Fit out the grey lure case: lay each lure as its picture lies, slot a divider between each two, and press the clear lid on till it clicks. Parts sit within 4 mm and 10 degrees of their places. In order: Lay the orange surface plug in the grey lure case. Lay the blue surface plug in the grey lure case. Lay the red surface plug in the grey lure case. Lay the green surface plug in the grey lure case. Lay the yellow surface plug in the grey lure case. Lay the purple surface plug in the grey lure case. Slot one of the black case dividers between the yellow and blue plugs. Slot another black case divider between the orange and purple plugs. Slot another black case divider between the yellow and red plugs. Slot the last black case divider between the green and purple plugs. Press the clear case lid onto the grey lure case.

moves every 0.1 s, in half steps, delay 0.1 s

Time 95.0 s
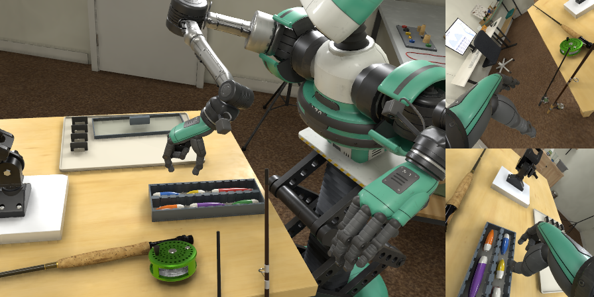C531 R486651478499600500401499514022t515519625i515570626m506543574r490540566l479539560e484581552 L564615382500600500588500548096t515512623i521394624m504394625r487393622l472396602e665590410

R428496552502538502500t500510500i500494500
R428500552502538504500t501510498i502488497m500500499r500500499l500500499
R428500552502538504500t500501500i500497500m500500501r500501500l501500500
R428500552500538502500t500504499i500496499l501500500e503498524
R428498552500538502500t501516495i502486495m500500498r500500498l500500498e503498522
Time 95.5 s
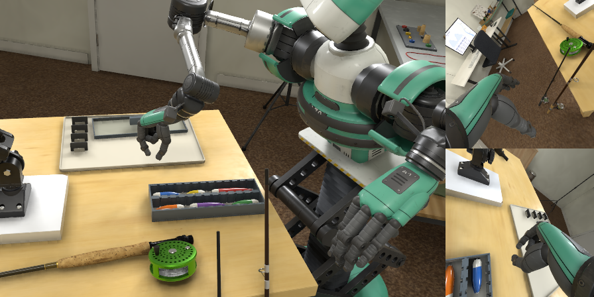C531 R467650491498600501412497547009t515529624i516562625m506543574r490541566l479539559e484582561 L564615382500600500588500548096t515512623i521394624m504394625r487393622l472396602e665590410

R428498552500538504500t500501500i500503500m499500500r500499500l499500500
R428500552502538502500m500500501r500500501
R428500552502538502500t499491503i498511503m500500501l500500501
R428500552502538502500
R430498552502536502500
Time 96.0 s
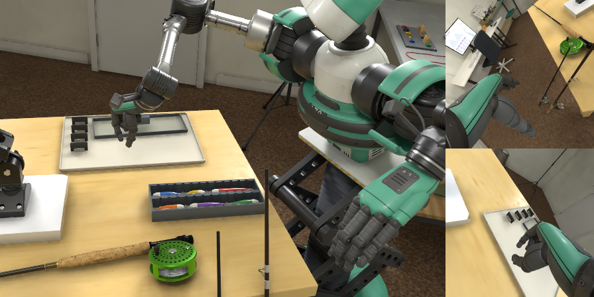C531 R450650502497600503430496571008t515530624i515563625m506544574r490540566l478539559e484583564 L564615382500600500588500548096t515512623i521394624m504394625r487393622l472396602e665590410

R428498552502536502500
R428500552502538504500
R428504552502538504500
R430508550502538502500
R428514550502538502500
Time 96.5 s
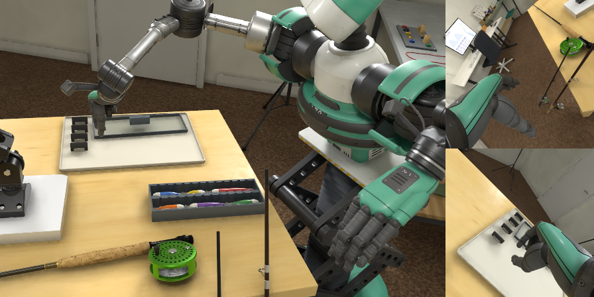C531 R429651516497600506461493592009t515529625i515564625m506544574r490541566l478539559e483587562 L564615382500600500588500548096t515512623i521394624m504394625r487393622l472396602e665590410

R430518550502536502500
R435522546502532502500
R447520538502526502500
R463516525502520502500
R480508513
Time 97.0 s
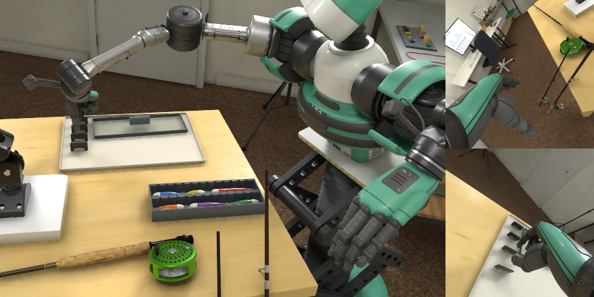C531 R414656527498600508487492599009t515529625i515564625m506544574r490541566l478539559e483593551 L564615382500600500588500548096t515512623i521394624m504394625r487393622l472396602e665590410

R492502504500504502500
hold
hold
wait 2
R506504506
R510512510
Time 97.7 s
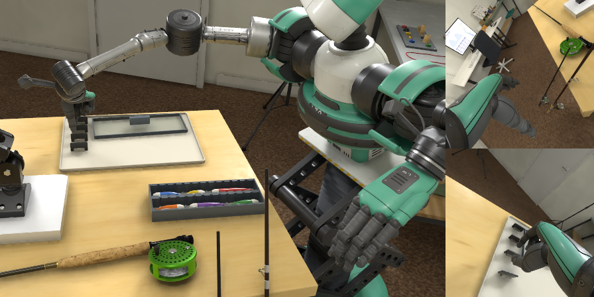C531 R413657527498600508489492599009t515529625i515564625m506544574r490541566l478539559e483594550 L564615382500600500588500548096t515512623i521394624m504394625r487393622l472396602e665590410

R512524514
R510532510500498500500
R506532506
R502524502
R502512500
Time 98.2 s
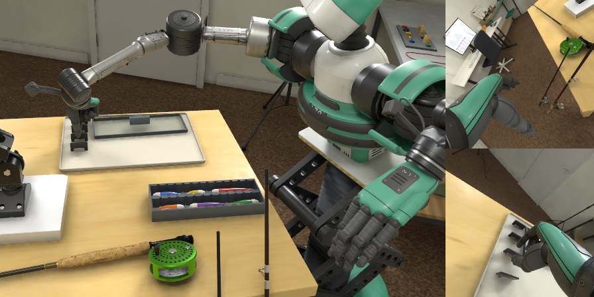C531 R415663530498600508488492599009t515529625i515564625m506544574r490541566l478539559e482596554 L564615382500600500588500548096t515512623i521394624m504394625r487393622l472396602e665590410

hold
hold
hold
R500500500t500504500i500499501
Rt500506500i500496501
Rt500506500
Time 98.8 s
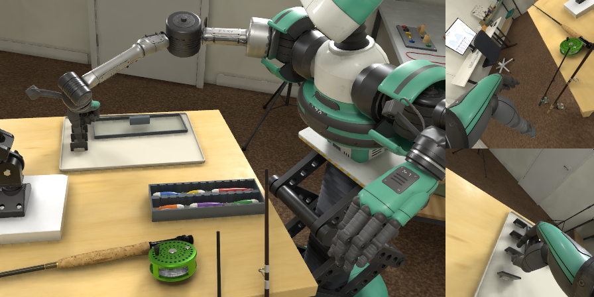C531 R415664530498600508488492599007t515531625i515564626m506543574r490541566l478539559e482596554 L564615382500600500588500548096t515512623i521394624m504394625r487393622l472396602e665590410

Rt500505500i501493500
Rt500505500i501492500
Rt500505500i501492500
Rt500505500i501493499
hold
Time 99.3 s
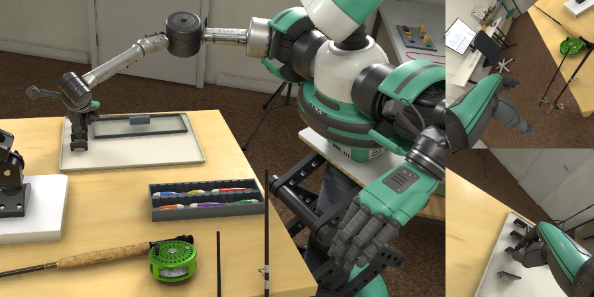C531 R415664530498600508488492599000t515538625i516554626m506543574r490541566l478539559e482596554 L564615382500600500588500548096t515512623i521394624m504394625r487393622l472396602e665590410

Rt500505498i501493498m500500499r500500499
Rt501507497i502490497m500500497r500500497l501500497
Rt501508497
R500498500t501510497i502490497m500500497r500500497
R500488500i501491497m500500497r500500497l500500498
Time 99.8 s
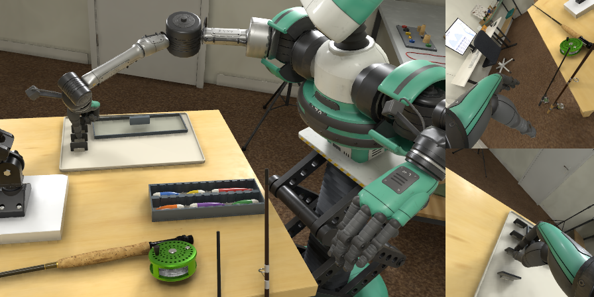C531 R415664530498600508488492599000t515539625i517552626m506544571r490540564l479539557e482596554 L564615382500600500588500548096t515512623i521394624m504394625r487393622l472396602e665590410

R502476498m500500497l500500498
R514464488500492500500m500500497r500500497l500501498
R531456477500482500500
R551444464500472502500m500500497r500500497l500501498
R568442452500462502500
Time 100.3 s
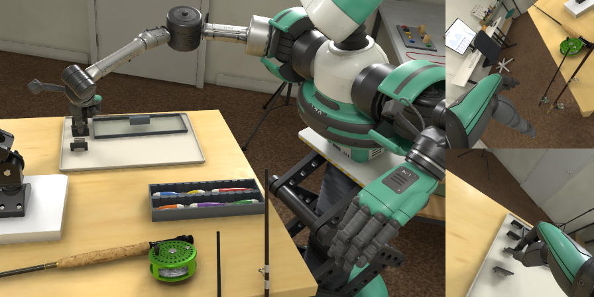C531 R418658527497600508482492598000t515539625i517552626m506544567r490540560l479540554e483592557 L564615382500600500588500548096t515512623i521394624m504394625r487393622l472396602e665590410

R578450444500456502500e511458542
R582464439498452500500m500501499r499501499l500501499
R586478435498450500500
R588488433498448502500
R590498433498448502500i501492497r500502499
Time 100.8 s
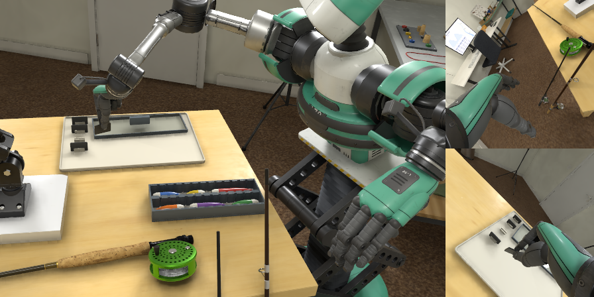C531 R440646512492600504442492581000t515539625i517552626m506544565r490541558l478541552e485583568 L564615382500600500588500548096t515512623i521394624m504394625r487393622l472396602e665590410

R590500433498448500500
R590500433498448500500
R588500433498448500500
R588502433498448500500e499486482
R588506433496448500500
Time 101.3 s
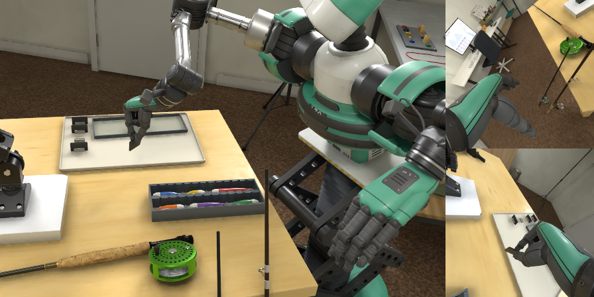C531 R461646497490599499414492551000t515539625i516553626m506545565r490543557l478541552e485581567 L564615382500600500588500548096t515512623i521394624m504394625r487393622l472396602e665590410

R586514435496450500500
R584524437496450500500
R578530440498454500500
R570534448498460500500
R551528464498470498500
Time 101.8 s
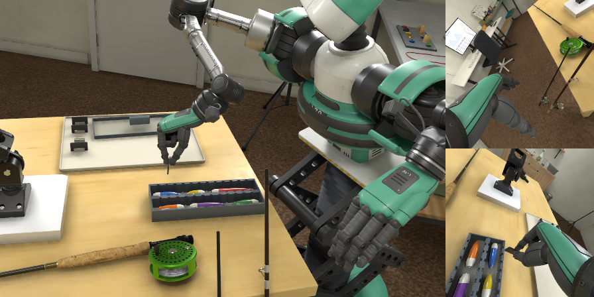C531 R486652479492599492400492505000t515539625i516553626m506545565r490543557l478541552e484581556 L564615382500600500588500548096t515512623i521394624m504394625r487393622l472396602e665590410

R531520477498480498500
R514510490
R504502496
hold
hold
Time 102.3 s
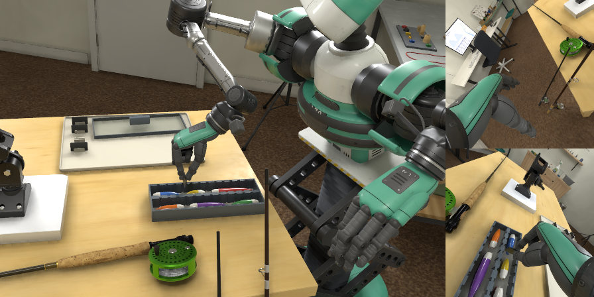C531 R492655474493599490401493493000t515539625i516553626m506545565r490543557l478541552e484582554 L564615382500600500588500548096t515512623i521394624m504394625r487393622l472396602e665590410

R500500500498498500500
R498502500496496498500
R498504502
R500504502498496498500
R500504500498498498500
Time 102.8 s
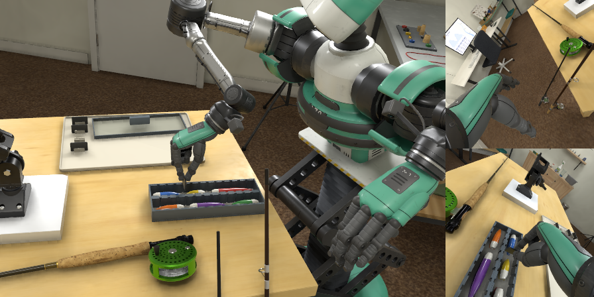C531 R491656474495599488401494491000t515539625i516553626m506545565r490543557l478541552e484583555 L564615382500600500588500548096t515512623i521394624m504394625r487393622l472396602e665590410

R500506500
R500506500
R500506500
R500504502
R500502504
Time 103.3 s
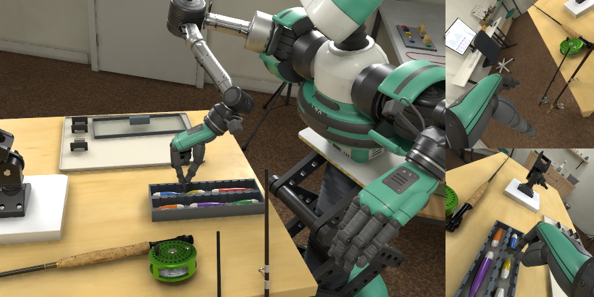C531 R491657474496599487401495491000t515539625i516553626m506545565r490543557l478541552e483584556 L564615382500600500588500548096t515512623i521394624m504394625r487393622l472396602e665590410

R500502502502500500500
R500502500506500500500
R502504498510500502500
R502504496510500502500
R502504496510500502500
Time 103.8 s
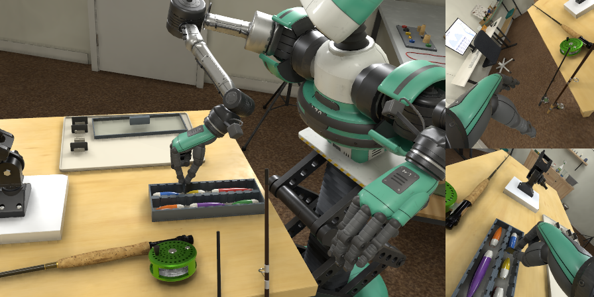C531 R491658475495600493401494490000t515539625i516553626m506545565r490543557l478541552e483584553 L564615382500600500588500548096t515512623i521394624m504394625r487393622l472396602e665590410

R500504496t502510497
hold
R500502500
hold
hold
